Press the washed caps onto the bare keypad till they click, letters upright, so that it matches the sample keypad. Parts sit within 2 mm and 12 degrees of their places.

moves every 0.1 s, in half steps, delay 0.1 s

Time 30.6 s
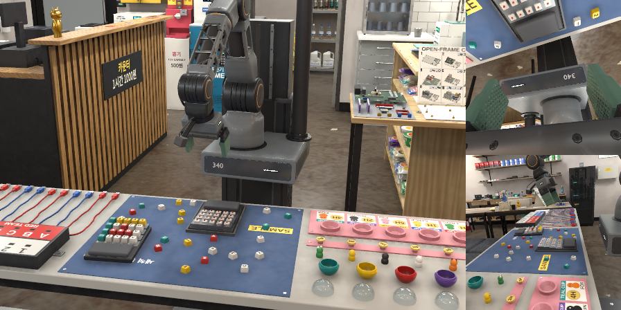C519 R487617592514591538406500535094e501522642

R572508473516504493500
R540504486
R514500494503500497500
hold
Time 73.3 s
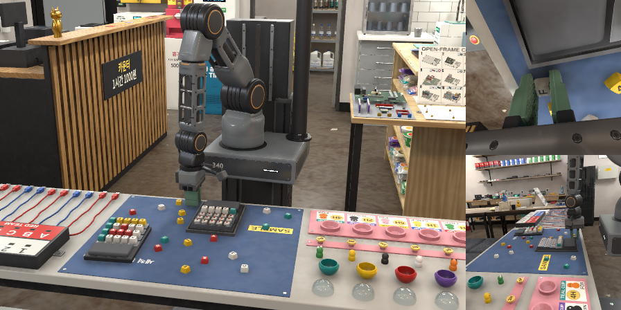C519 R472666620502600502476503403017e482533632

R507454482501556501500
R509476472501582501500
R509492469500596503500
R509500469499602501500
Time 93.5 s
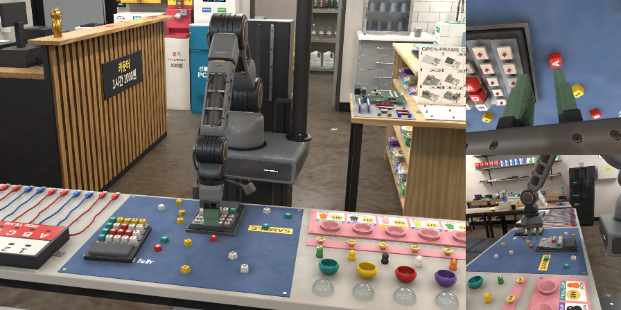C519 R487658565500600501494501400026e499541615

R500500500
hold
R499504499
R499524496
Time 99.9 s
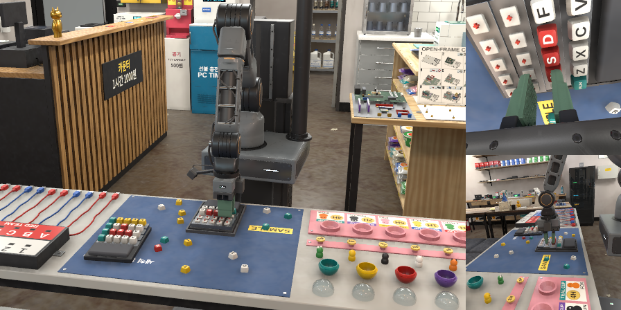C519 R497660585500600500519500598021e503534621

hold
R500496500
R504470501499502499505
R528466506497510500500
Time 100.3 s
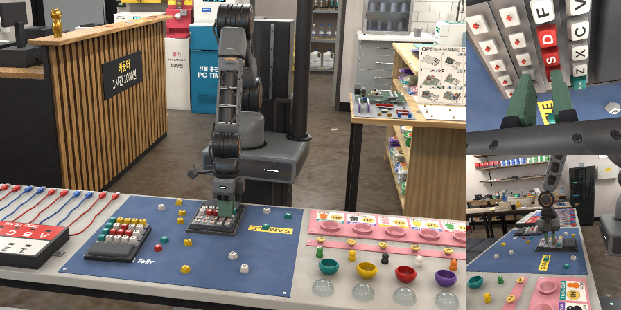C519 R497660585499600502519499598020e503534622

R557480511497520500500
R582496514499530499500
R595500519499536499500
R599500523500538500500
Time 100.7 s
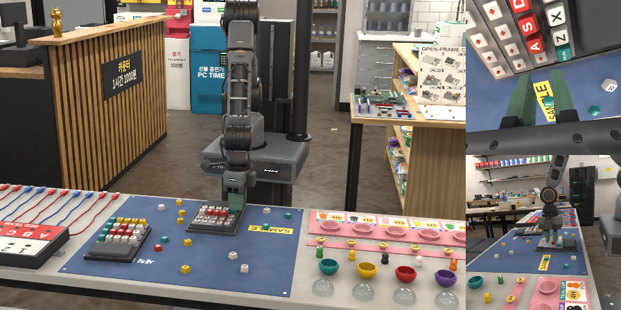C519 R507655587500600500532500595026e509530626

R600500521500538500500
R602500520499538499500
R599502520500536497500
R585514517501532499500
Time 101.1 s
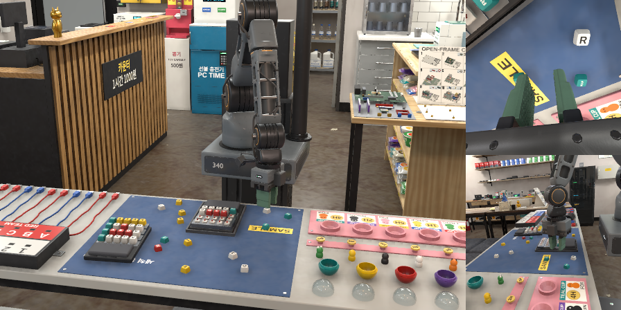C519 R528655591499600500557501582026e520529628

R566524513501526499500
R538520507
R514508503
hold
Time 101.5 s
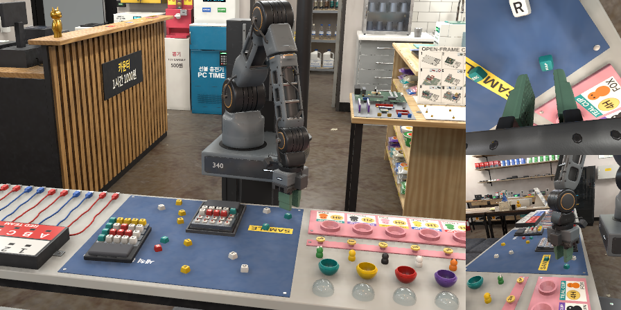C519 R542659594500600500570500571026e529532627

R500500500500502500500
hold
R500500500500500500500
R500504500
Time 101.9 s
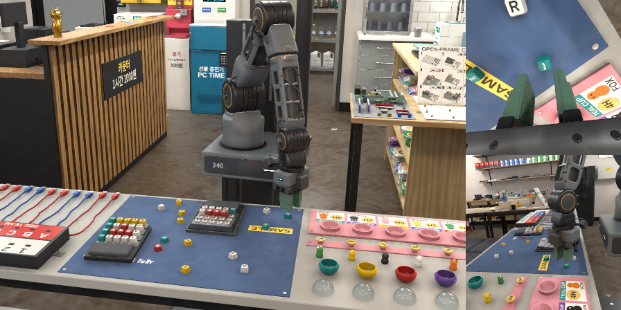C519 R542659594500600500571500570026e529532627

R501526501500496500500
R503546503500492500500
R501544504
R500528503
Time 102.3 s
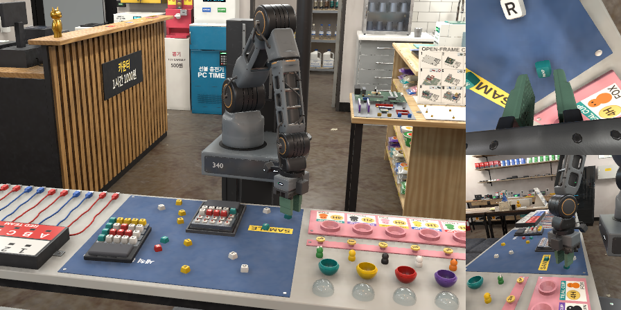C519 R542664595500600500569500572026e531535624

R501516501
R500512500500498500488
hold
R500506500500500500500
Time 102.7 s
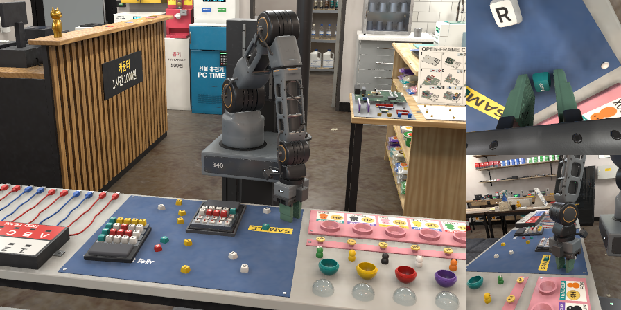C519 R542668595500600500568500573026e532538621

hold
hold
hold
R500500500
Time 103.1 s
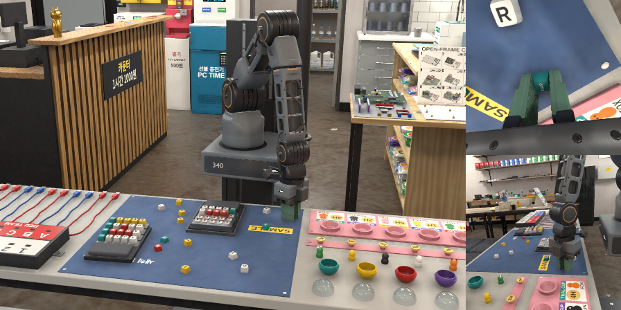C519 R542668595500600500568500573017e532538621

R500470500500500500496
R494438497500498500500
R466432494500488500500
R435450489500474500500
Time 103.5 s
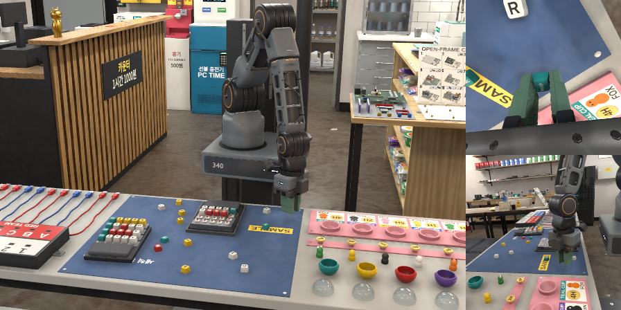C519 R541660595500600500567500574017e530534625

R407474483500464500500
R390492480500456500500
R383500478500454503500
R386502478500454503500
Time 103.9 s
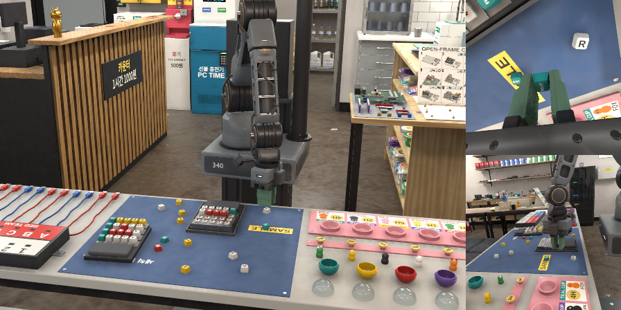C519 R522655591501600500544499590017e518529628

R402502481500460503500
R424504486500470500500
R456504493500482500500
hold
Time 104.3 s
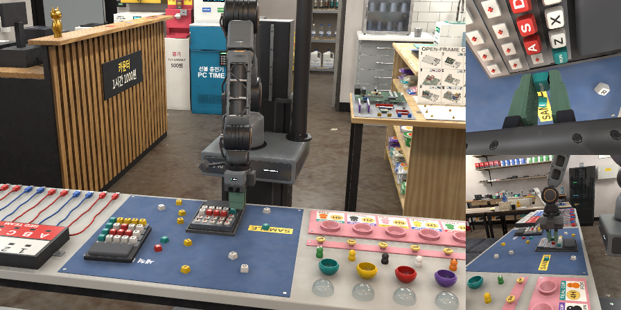C519 R503656588501600500521500598017e508530626

R499500499
hold
R500502500
R499518499
